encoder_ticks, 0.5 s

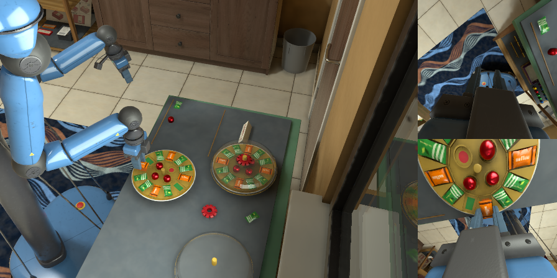R joints 4 -22 123 0 -101 46, 298 -231 85, 1 0 -100, -76 -65 0, 26. L joints -5 -3 112 0 -97 2, 456 180 121, 21 -3 -98, -5 -100 2, 30. Torso joints 745. Base. Camera -1 -1115 1211, 37 55 -74, 83 -56 0
2092,1798,3448,2047,902,2569,26,1989,2017,3321,2052,943,2076,30,745,0,0,2048

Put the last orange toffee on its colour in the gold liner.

2088,1797,3411,2047,939,2569,24,1989,2017,3321,2052,943,2076,30,745,0,0,2048
